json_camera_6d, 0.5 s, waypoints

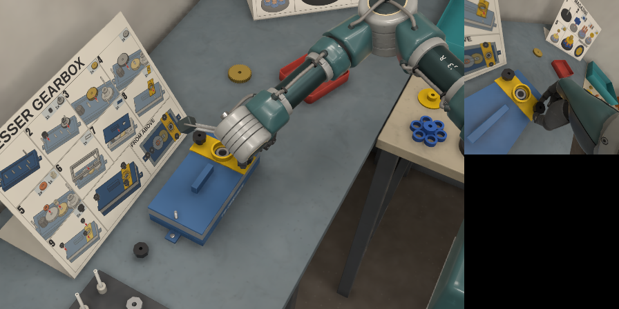R 27 2 1214, 0 61 80, 24 -77 59, 12, tips 16 28 124, 15 67 125, 7 44 74, -10 40 66, -21 39 60. Base. Camera 1043, 0 -61 -79
{"arm": {"position": [0.027, 0.002, 1.214], "rotation": [-0.972, -0.189, 0.143, 0.237, -0.773, 0.588], "gripper": 0.012, "thumb": [0.016, 0.028, 0.124], "index": [0.015, 0.067, 0.125], "middle": [0.007, 0.044, 0.074], "ring": [-0.010, 0.040, 0.066], "little": [-0.021, 0.039, 0.060]}, "base": [0.000, 0.000, 0.000]}

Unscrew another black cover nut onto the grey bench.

{"arm": {"position": [0.027, 0.000, 1.215], "rotation": [-0.644, 0.606, -0.467, -0.765, -0.512, 0.390], "gripper": 0.000, "thumb": [0.017, 0.042, 0.120], "index": [0.017, 0.054, 0.122], "middle": [0.007, 0.044, 0.069], "ring": [-0.010, 0.040, 0.060], "little": [-0.021, 0.040, 0.055]}, "base": [0.000, 0.000, 0.000]}
